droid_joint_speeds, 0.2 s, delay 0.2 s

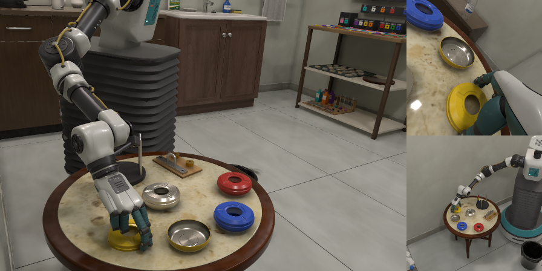R joints 7 59 64 65 -31 -1, 415 -687 520, 2 -1 -100, 92 -39 3, 96, tips 15 -12 123, 24 106 124, 6 107 126, -10 40 66, -21 39 59. Torso joints 138. Base. Camera 753 -1260 1030, -28 88 -38, 94 32 6

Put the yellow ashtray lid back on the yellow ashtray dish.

[0.00, 0.00, 0.00, 0.00, 0.00, 0.00, 0.18, 0.002, 0.060, 0.007, 0.000, -0.070, 0.005, 0.000, -0.059, 0.000, 0.000, 0.000, 0.000, 0.000, 0.000, 0.000, 0.000, 0.000, 0.000, 0.00]
